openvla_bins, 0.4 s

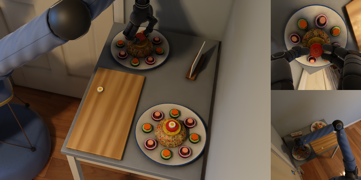R 23 -239 1549, -2 60 80, -76 51 -40, 33, tips 0 -29 158, 15 27 160, -15 27 160. Base. Camera 1181, 2 -60 -80

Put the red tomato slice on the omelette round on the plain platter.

128 136 137 128 128 128 50 128 128 128 128 128 128 128 128 128 128 128 128
